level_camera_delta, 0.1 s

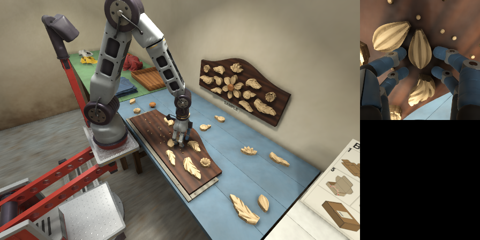R 17 628 654, -1 100 0, 44 0 90, 41, tips 19 -28 147, 18 29 147, -18 27 147, -18 -28 146. Base. Camera 669, 1 60 80, 100 -1 0

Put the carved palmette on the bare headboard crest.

R500497500500500500499t500500500i500500500m500500500r500500500 B500500500
